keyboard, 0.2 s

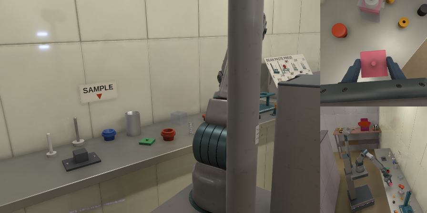R 316 342 1192, 11 87 49, 97 1 -23, 57. Base. Camera 423, -1 24 97, 100 6 0

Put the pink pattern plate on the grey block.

> a40 r13 s20 q3 x3
